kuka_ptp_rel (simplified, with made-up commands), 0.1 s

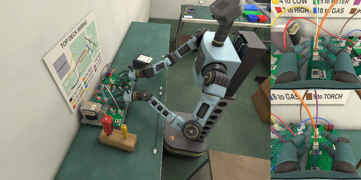R joints 42 -4 -59 80 -26 -68 154, 631 68 94, 94 3 -35, 3 -100 0, 26, tips 19 -21 131, 19 21 131, -19 21 131, -19 -21 131. L joints 16 44 -29 111 -9 -43 147, 624 258 93, 97 0 -26, 0 -100 0, 26, tips 19 21 131, 19 -21 131, -19 -21 131, -19 20 131. Torso joints 664. Base. Camera 371 840 822, 13 -67 -73, -98 -18 0

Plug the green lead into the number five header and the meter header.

R: PTP_REL {A1 -0.64, A2 1.29, A3 -0.75, A4 5.50, A5 1.65, A6 -3.70, A7 -2.46}
L: PTP_REL {A1 -1.68, A2 2.71, A3 1.16, A4 3.87, A5 1.69, A6 -1.75, A7 0.10}
L: GRIP(25.9)
